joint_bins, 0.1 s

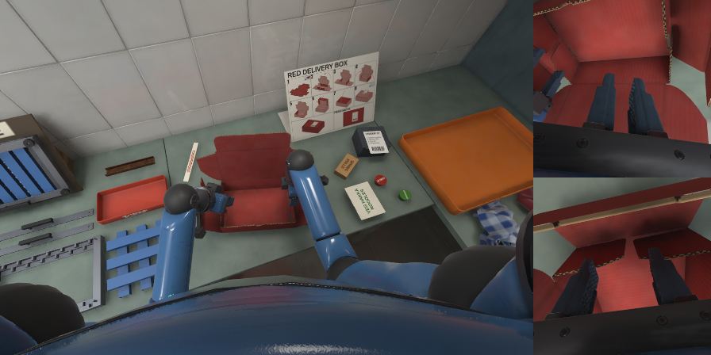R joints -13 5 96 0 -100 -76, 462 -127 88, 2 0 -100, -100 2 -2, 59. L joints -10 -13 128 15 -89 -13, 414 96 188, 36 -33 -87, 47 87 -14, 19. Torso joints 780. Base. Head -5 61. Camera 92 -4 888, 49 -4 -87, -8 -100 0

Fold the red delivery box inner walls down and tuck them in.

128 128 128 128 128 128 163 151 131 126 138 120 134 160 128 128 128 128 128 128
